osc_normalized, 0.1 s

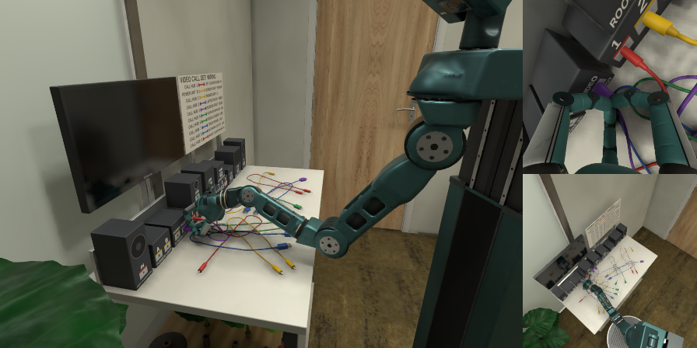R 652 -273 29, 61 -17 -78, -76 14 -63, 1, tips 0 -5 133, 9 5 137, -9 5 137. Base. Camera 465 579 535, -4 -94 -35, -100 5 -1

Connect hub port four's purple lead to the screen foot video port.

[-0.024, 0.009, 0.000, 0.000, 0.000, 0.000, 1.00, 0.000, -0.056, 0.031, 0.056, 0.031, 0.050, -0.056, 0.037, 0.050, 0.000, 0.000, 0.000]
